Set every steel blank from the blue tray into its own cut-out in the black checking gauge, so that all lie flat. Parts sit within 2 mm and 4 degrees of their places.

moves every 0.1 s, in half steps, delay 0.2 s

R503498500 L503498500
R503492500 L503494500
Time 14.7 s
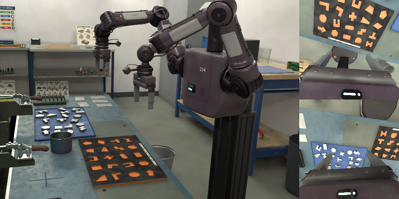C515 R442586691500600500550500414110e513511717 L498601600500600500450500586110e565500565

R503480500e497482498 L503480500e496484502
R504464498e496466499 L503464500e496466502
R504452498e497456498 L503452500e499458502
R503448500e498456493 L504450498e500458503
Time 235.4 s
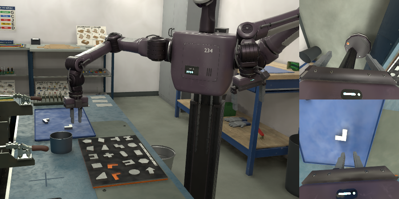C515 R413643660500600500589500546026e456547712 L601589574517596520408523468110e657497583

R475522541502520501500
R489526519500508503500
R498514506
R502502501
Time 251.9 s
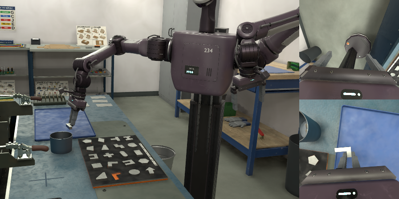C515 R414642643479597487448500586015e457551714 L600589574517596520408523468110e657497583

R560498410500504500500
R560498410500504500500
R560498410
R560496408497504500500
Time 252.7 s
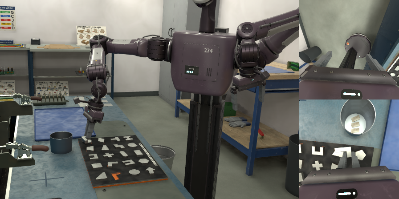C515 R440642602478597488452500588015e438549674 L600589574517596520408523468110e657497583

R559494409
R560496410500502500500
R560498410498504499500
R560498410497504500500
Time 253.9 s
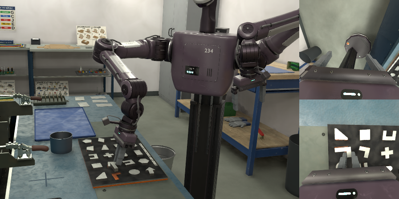C515 R476645548477597490459500591015e456547612 L601589574517596520408523468110e658497583

hold
hold
hold
hold
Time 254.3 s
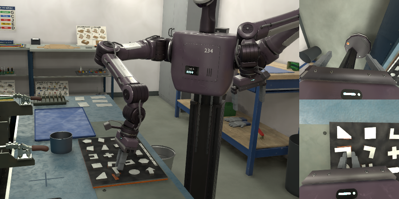C515 R477648547478597489459500591015e458549610 L601589574517596520408523468110e658497583

hold
R498498503
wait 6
R500504503
R500512503
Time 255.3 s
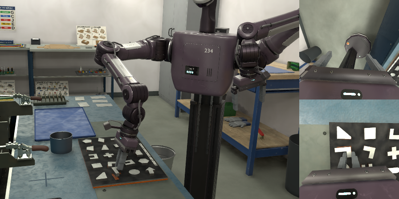C515 R477648547478597489459500591015e457549610 L601589574517596520408523468110e658497583

R500514503
R500512503
R500510503
R500508503
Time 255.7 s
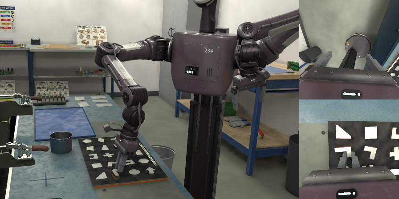C515 R477651547478597490459500591015e458550610 L601589574517596520408523468110e658497583

hold
hold
R499502502501500498510
R499502502501500498508
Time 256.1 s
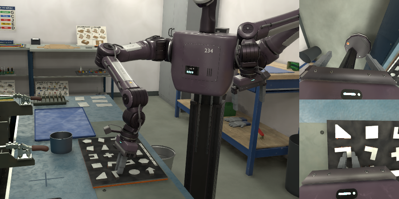C515 R477652547477597489459500591015e458551610 L601589574517596520408523468110e658497583

R500502503500500500500
hold
hold
hold
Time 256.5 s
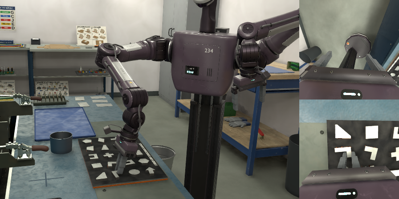C515 R477652547477597490459500591018e458551610 L601589574517596520408523468110e658497583

hold
hold
R503484502
R504468508500500500514
R497452528502500497500
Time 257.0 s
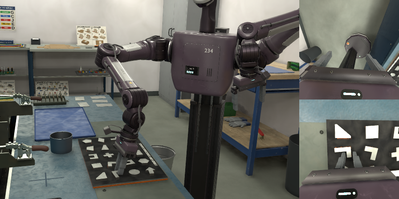C515 R477652547478597490459500591023e458551610 L601589574517596520408523468110e658497583

R487442548503502492534
R473444567504502488500
R461452581505500486540e449466579
R455458586507500488540e456458584
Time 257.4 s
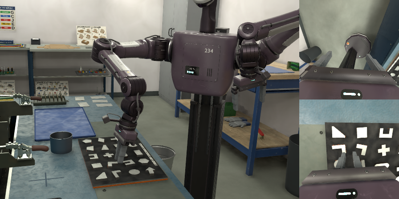C515 R475640556482598492460500592030e450545620 L601589574517596521408523468110e658497583

R455462586507500488535e462468589
R456466584507500488500
R455468586507500488500e474488593
R457468583507500488500e482486589
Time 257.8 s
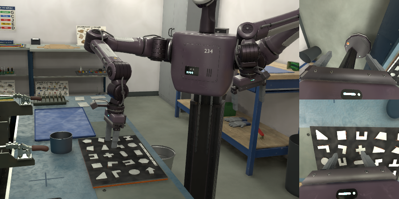C515 R466633572491599495459500591080e442539635 L601589574517596521408523468110e658497584

R463472575505500489500e489494579
R473480554
R482486534502500497500
R493492517
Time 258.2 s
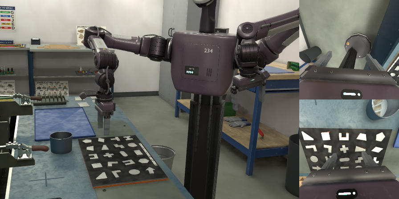C515 R456626589499600499460501591080e438537655 L601589574517596520408523468110e658497583

hold
hold
hold
hold
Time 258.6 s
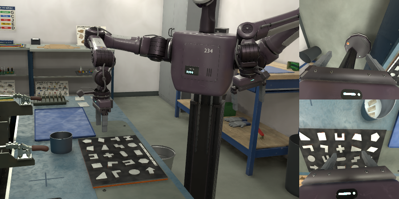C515 R455625592500600500459500591080e437538661 L601589574517596521408523468110e658497583

hold
hold
hold
hold
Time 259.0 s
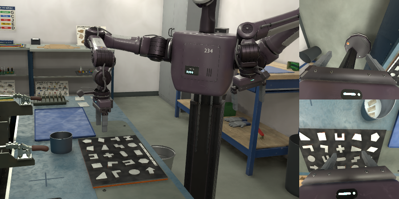C515 R455625592500600500460500591080e437538661 L601589574517596520408523468110e658497583

hold
hold
hold
hold
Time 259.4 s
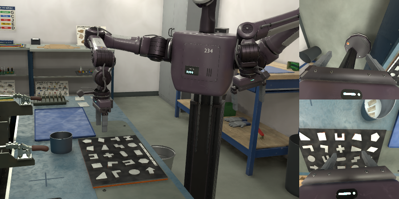C515 R455625592500600500460500591080e437538661 L601589574517596520408523468110e658497583

done
